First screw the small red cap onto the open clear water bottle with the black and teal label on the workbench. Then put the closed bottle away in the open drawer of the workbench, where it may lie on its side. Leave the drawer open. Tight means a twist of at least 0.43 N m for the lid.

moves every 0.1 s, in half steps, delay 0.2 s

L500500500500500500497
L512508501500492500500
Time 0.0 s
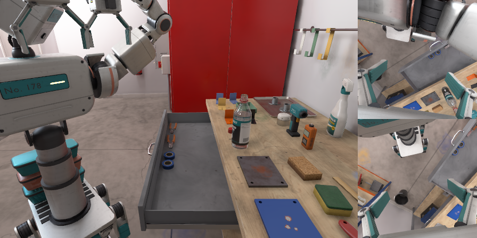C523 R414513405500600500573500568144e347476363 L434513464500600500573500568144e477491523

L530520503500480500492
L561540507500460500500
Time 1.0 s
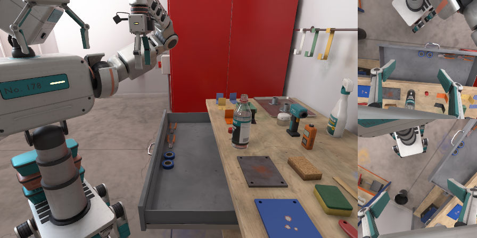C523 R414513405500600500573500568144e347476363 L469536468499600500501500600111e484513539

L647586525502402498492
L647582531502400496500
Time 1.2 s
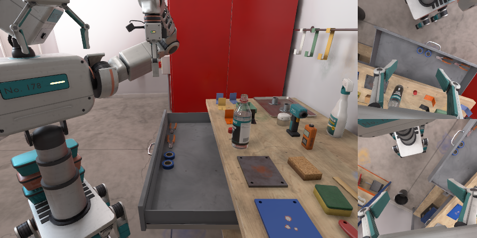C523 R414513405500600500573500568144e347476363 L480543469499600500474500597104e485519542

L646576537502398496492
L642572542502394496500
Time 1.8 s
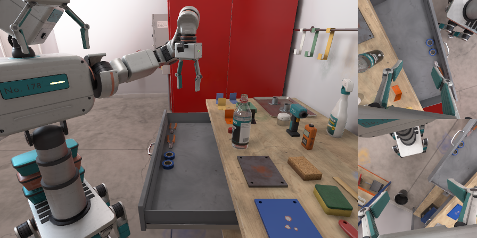C523 R414513405500600500573500568144e347476363 L514560478499600500410499543079e486533548

L630554561500386498491
L624560559502388498500
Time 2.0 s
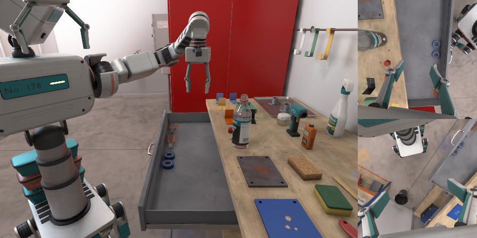C523 R414513405500600500573500568144e347476363 L524564483499600500401499514071e486535548

L615568556502388498500
L609582551502390496500e505514493
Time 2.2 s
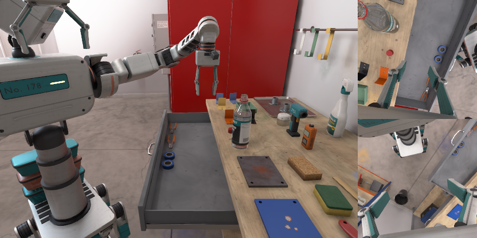C523 R414513405500600500573500568144e347476363 L534569487498600500402498483062e486537548

L602600545502392496500e505514493
L594618538502398496500
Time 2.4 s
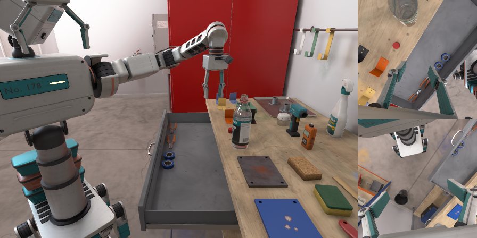C523 R414513405500600500573500568144e347476363 L543575492498600500411498454062e487538547

L583634531500404496500
L570638524500414496500
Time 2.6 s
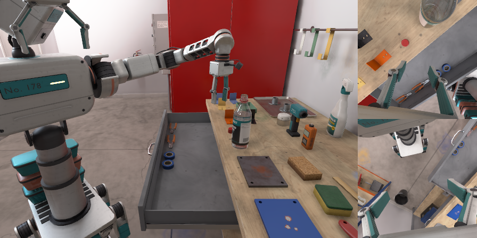C523 R414513405500600500573500568144e347476363 L550584495498600500428499431062e488539546

L556632517500424496500
L539608511500440496500
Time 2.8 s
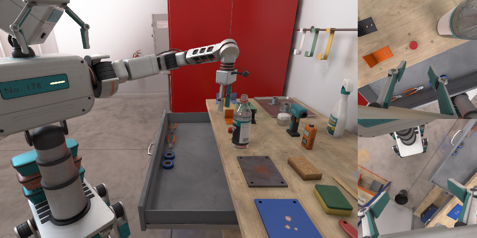C523 R415513405500600500573500568144e347476363 L556595497498600500447499415062e489541545

L527582506500454496500
L516552503498472496500
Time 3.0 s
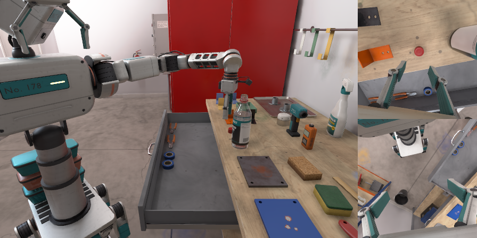C523 R415513405500600500573500568144e347476363 L560606499499600501467500406062e490542543

hold
hold
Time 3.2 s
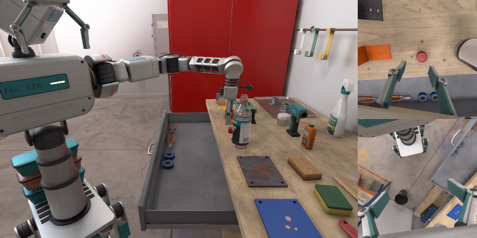C523 R414513405500600500573500568144e347476363 L561611499499600500474500403062e490544543

L502502498500498498500
hold
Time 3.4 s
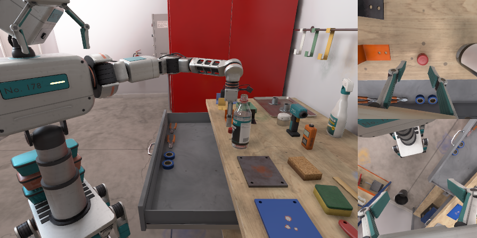C523 R414513405500600500573500568144e347476363 L562611499500600500476500403062e490544543

hold
L502500498
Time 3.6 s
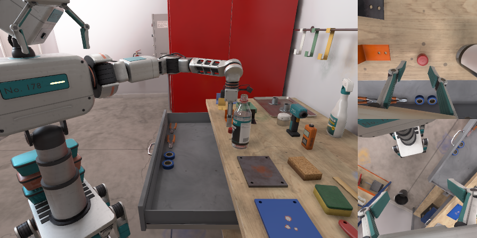C523 R414513405500600500573500568144e347476363 L562611499500600500476500403062e490544543

L509500491
L517502484
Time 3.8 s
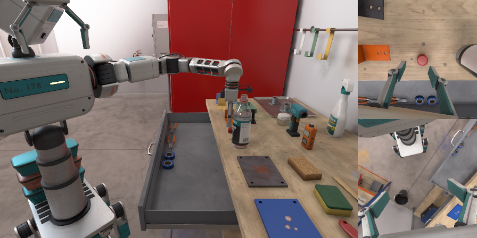C523 R414513405500600500573500568144e347476363 L562611499500600500476500403062e490544543

L520502480
L518502480
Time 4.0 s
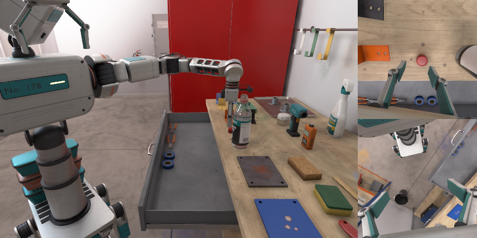C523 R414513405500600500573500568144e347476363 L563611498500600500476500403062e491544542

L513500487
hold
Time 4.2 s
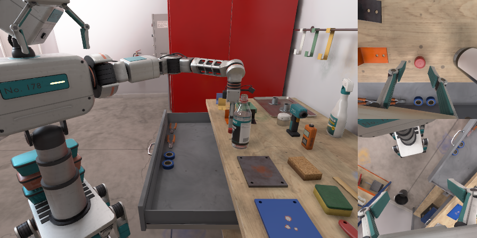C523 R415513405500600500573500568144e347476363 L565612496500600500476500403062e492543539

hold
hold
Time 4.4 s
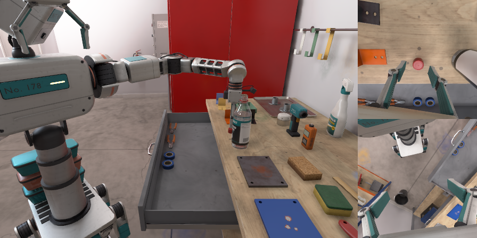C523 R414513405500600500573500568144e347476363 L565611495500600500476500403062e493543538

hold
L500502500500500500494
L500508502
L500512502
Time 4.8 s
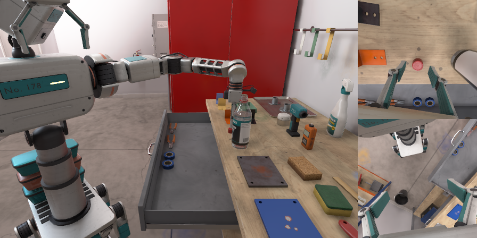C523 R414513405500600500573500568144e347476363 L565611495500600500476500403062e493543538

L500514502
L500516500
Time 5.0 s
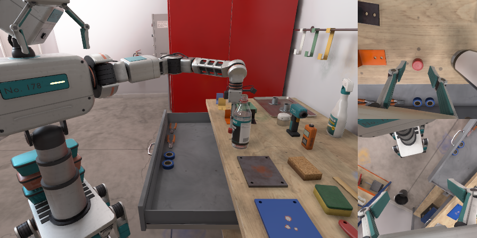C523 R414513405500600500573500568144e347476363 L565612495500600500476500403057e493543538

L500516500
L500516500
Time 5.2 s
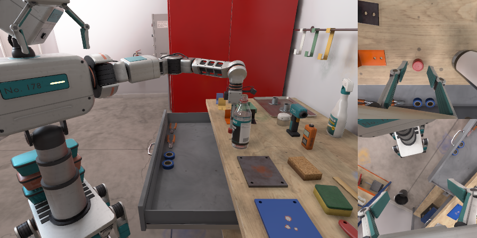C523 R414513405500600500573500568144e347476363 L565613496500600500476500403056e493544538

L500516500
L500516500
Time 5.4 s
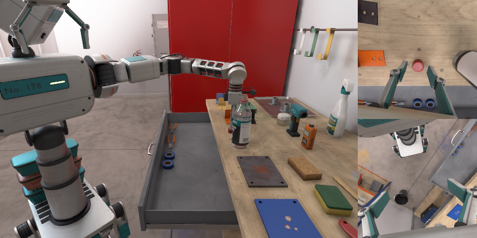C523 R414513405500600500573500568144e347476363 L565614496500600500476500403056e493544538

L500516500
L500516500
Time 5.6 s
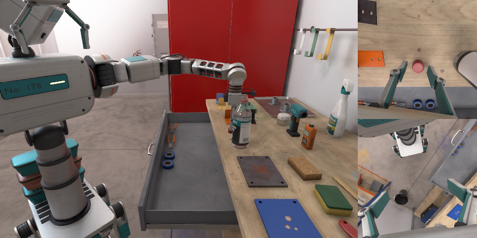C523 R414513405500600500573500568144e347476363 L565616496500600500476500403056e493544538

L500514500
L500514500
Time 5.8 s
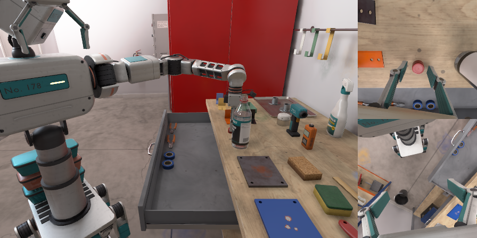C523 R414513405500600500573500568144e347476363 L565617496500600500476500403056e493545538

L500514500
L500516500
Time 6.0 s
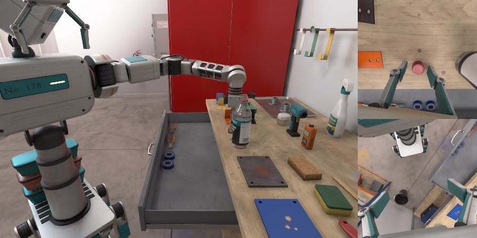C523 R414513405500600500573500568144e347476363 L565618496500600500476500403056e493545538

L500516500
L500516500
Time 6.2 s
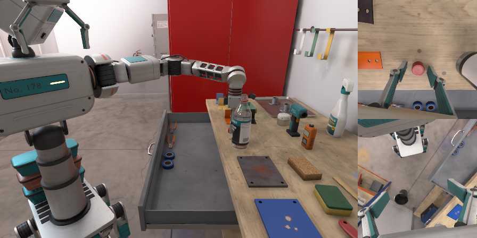C523 R414513405500600500573500568144e347476363 L565620496500600500476500403056e493545538

L502516500
L500516500
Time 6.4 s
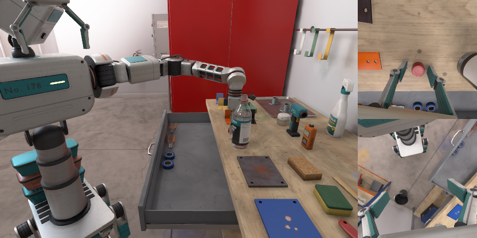C523 R414513405500600500573500568144e347476363 L565621496500600500476500403056e493546537

L500500500
hold
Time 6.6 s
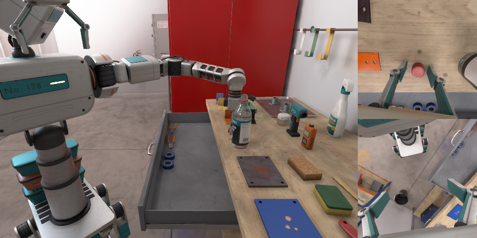C523 R414513405500600500573500568144e347476363 L565621496500600500476500403056e493546537

hold
hold
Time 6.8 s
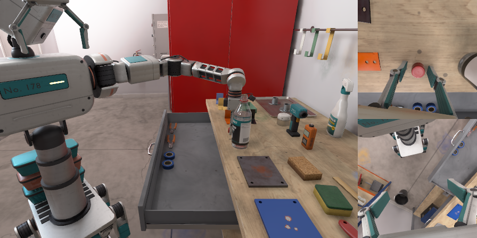C523 R414513405500600500573500568144e347476363 L565621496500600500476500403056e493546537

hold
hold
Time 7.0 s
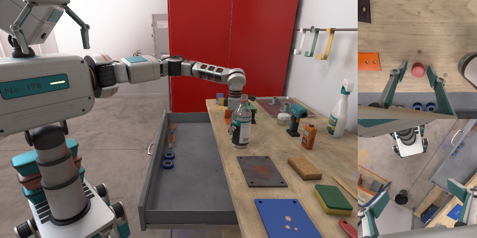C523 R414513405500600500573500568144e347476363 L565621496500600500476500403056e493546537

L500498500500500500490
L500494500500500502460
L500494500500500502460
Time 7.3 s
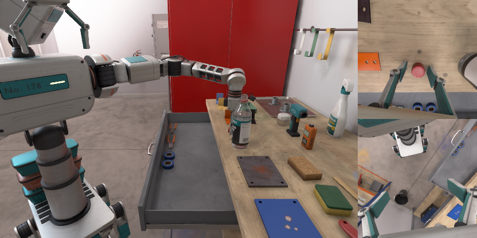C523 R414513405500600500573500568144e347476363 L565621496500600500476500403056e493546537

L502496500500500500460
L500498500500500500462
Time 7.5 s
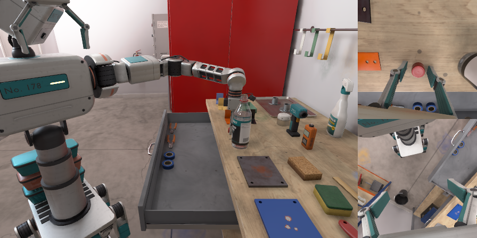C523 R414513405500600500573500568144e347476363 L565621496500600500476500403038e493546537

L500496500500498500500
L500478498500488500500
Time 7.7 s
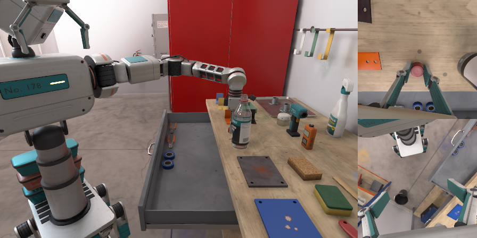C523 R414513405500600500573500568144e347476363 L566620496500600500476500403033e493546537

L499454494500472500500
L501416490500450500500
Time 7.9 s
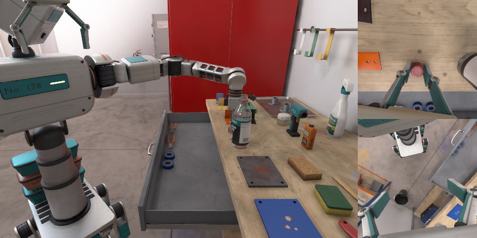C523 R414513405500600500573500568144e347476363 L565620496500600500477500403033e493546537

L501382488500432500500
L501356486500418500500
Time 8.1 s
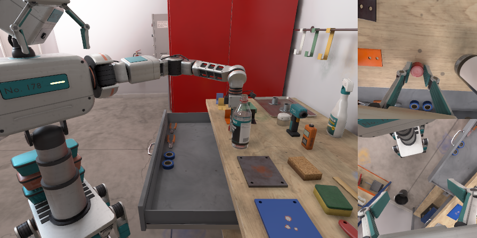C523 R415513405500600500573500568144e347476363 L566614495500600500488500401033e493544537

L501344486502410502500
L501336484502406502500
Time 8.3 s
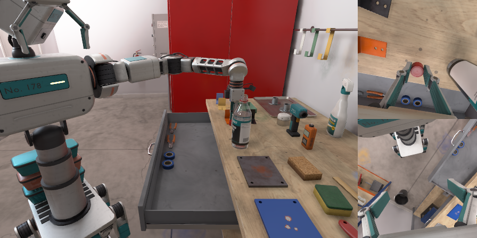C523 R414513405500600500573500568144e347476363 L566604494500600499509499400033e493542537

L500334482502404502500
L500334478502402502500
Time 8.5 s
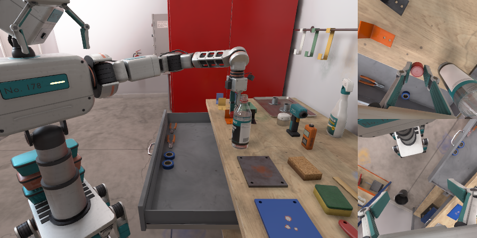C523 R414513405500600500573500568144e347476363 L566588493500600499540499408033e493538535

L500340472502398500500
L500358452502396500500e505414421
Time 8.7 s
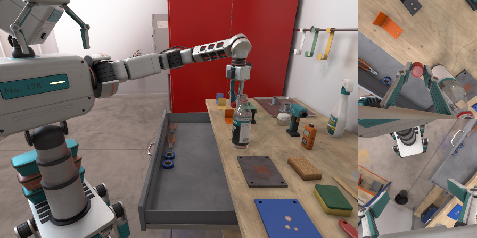C523 R414513405500600500573500568144e347476363 L566575491500600499563499422033e494533531

L502382428502392500500e504418405
L505418395502392500500e506430385
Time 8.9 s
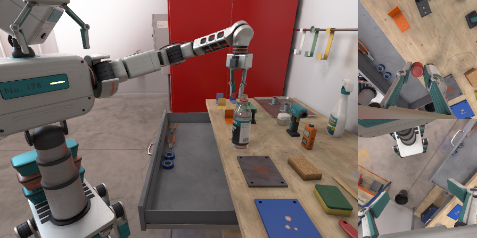C523 R414513405500600500573500568144e347476363 L566563487500600499583500444033e495527526

L507452373500396500500
L506482367500408500500
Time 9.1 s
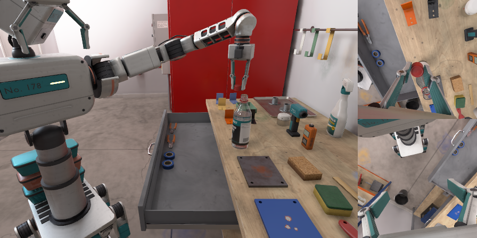C523 R414513405500600500573500568144e347476363 L566558482500600500593500464033e495520517

L507502375500422498500
L505508401500442498500
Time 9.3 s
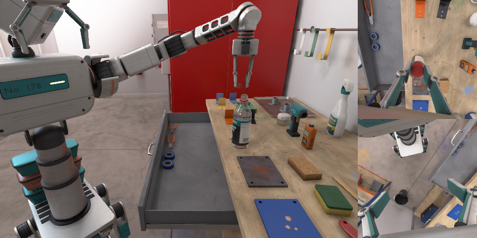C523 R414513405500600500573500568144e347476363 L567555468499600500600501496033e496518507

L504508429500458498500
L502504460
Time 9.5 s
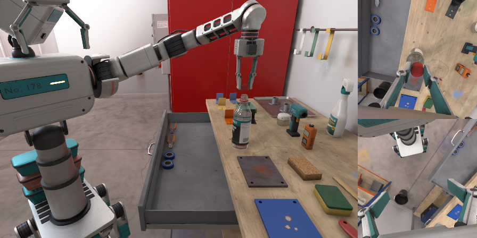C523 R415513405500600500573500568144e347476363 L567556460500600500599500512033e496518498

hold
hold
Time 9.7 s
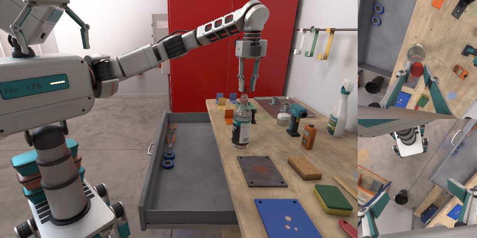C523 R414513405500600500573500568144e347476363 L567557458500600500598500518033e496518494

L500500498
hold
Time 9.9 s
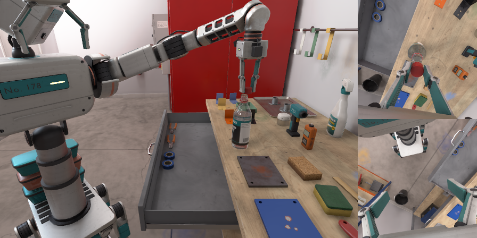C523 R414513405500600500573500568144e347476363 L567557457500600500598500519033e496518493

hold
L495504510
L492506521
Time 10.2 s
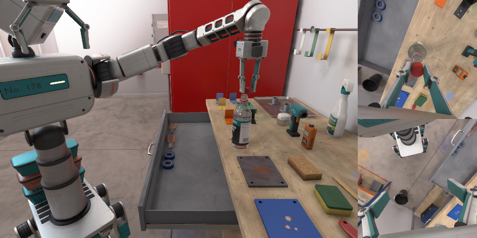C523 R414513405500600500573500568144e347476363 L567557457500600500598500519033e496518493

L490510525
L490512523
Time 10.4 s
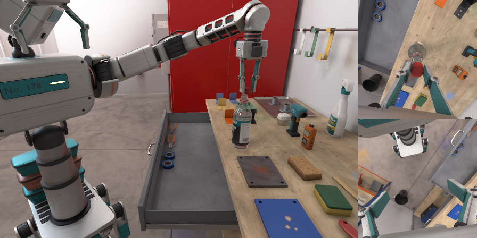C523 R414513405500600500573500568144e347476363 L567557457500600500598500519033e496518496

L493510515498500502500
hold
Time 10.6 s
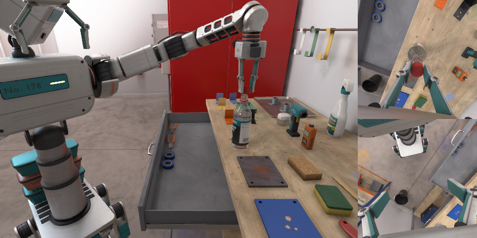C523 R414513405500600500573500568144e347476363 L566558460501600500598499519033e497519500

hold
hold
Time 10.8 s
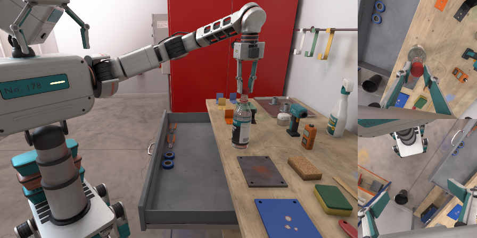C523 R414513405500600500573500568144e347476363 L566558461500600500598500519033e497520502

L500502500
hold
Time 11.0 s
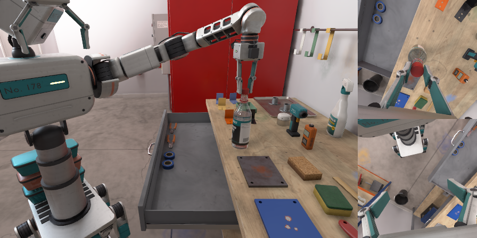C523 R414513405500600500573500568144e347476363 L566559461500600499598500519033e497520502

hold
hold
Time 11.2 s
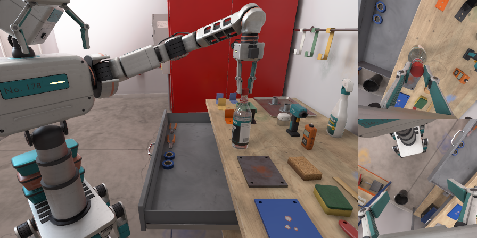C523 R414513405500600500573500568144e347476363 L566559461500600499598500519033e497520502

L500502500
L500506500
L500512500
L500514500
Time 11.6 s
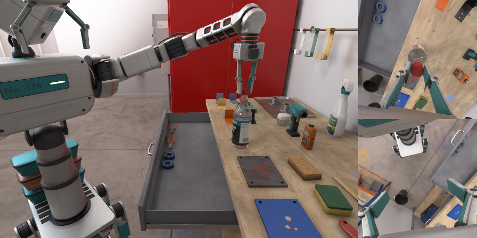C523 R414513405500600500573500568144e347476363 L566559461500600499598500519033e497520502

L500516500
L500516500
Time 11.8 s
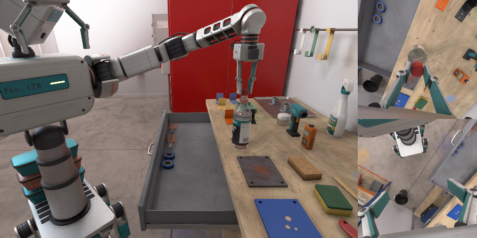C523 R414513405500600500573500568144e347476363 L566560461500600499598500519033e497521503

L500516500
L500516500
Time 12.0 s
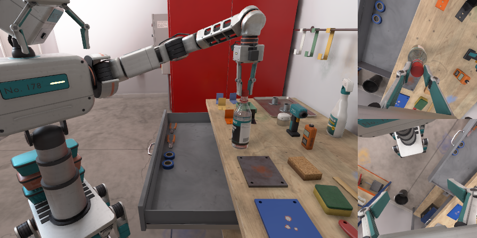C523 R414513405500600500573500568144e347476363 L566561461500600499598500519033e497521503

L500516500
L500516500
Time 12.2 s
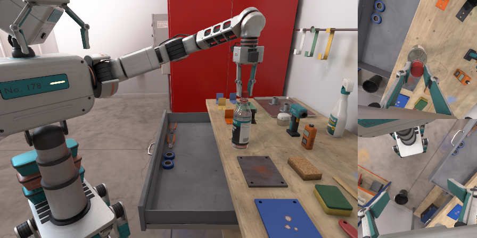C523 R414513405500600500573500568144e347476363 L566562461500600499598500519033e498522504

L500514500
L500500500
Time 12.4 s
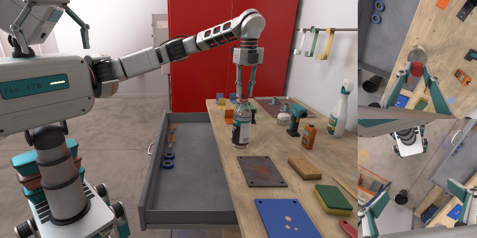C523 R414513405500600500573500568144e347476363 L566564461500600499598500519033e498523504

hold
hold
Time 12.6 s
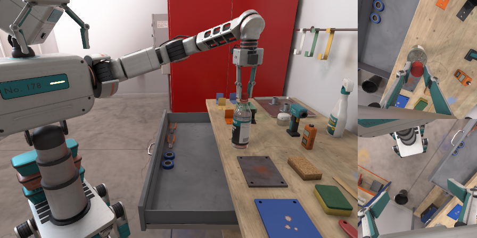C523 R414513405500600500573500568144e347476363 L566564461500600499598500519033e498523505

hold
hold
